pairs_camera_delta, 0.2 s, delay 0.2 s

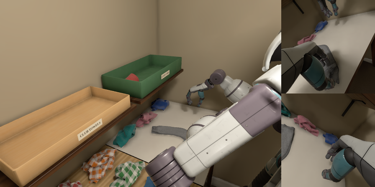R 384 69 1286, 0 90 44, -79 -27 55, 40, tips 21 28 153, 30 88 155, 6 88 155. L 368 269 1034, 3 90 44, 45 38 -81, 57, tips 21 -20 153, 30 -96 154, 6 -97 154. Base. Camera 1518, -5 -91 -41

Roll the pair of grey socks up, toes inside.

R: position x=+0 y=+0 z=+0 grip=+1 thumb thumb_x=+0 thumb_y=+0 thumb_z=+0 index index_x=+0 index_y=+0 index_z=+0 | L: position x=+0 y=+19 z=+9 grip=+1 thumb thumb_x=+0 thumb_y=+0 thumb_z=+0 index index_x=+0 index_y=+0 index_z=+0 middle middle_x=+0 middle_y=+0 middle_z=+0
